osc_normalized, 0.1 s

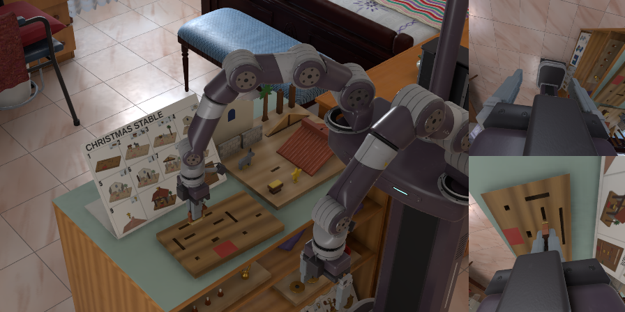R 441 -406 103, -1 0 -100, -8 -100 1, 11. L 510 144 293, 0 0 -100, 0 -100 0, 94. Base. Camera 1380 829 1523, -52 -59 -62, -75 66 0

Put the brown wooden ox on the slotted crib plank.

[0.043, 0.007, -0.017, 0.000, 0.000, 0.000, 1.00, 0.000, 0.000, 0.000, 0.000, 0.000, 0.000, -1.00, 0.000, 0.000, 0.000]
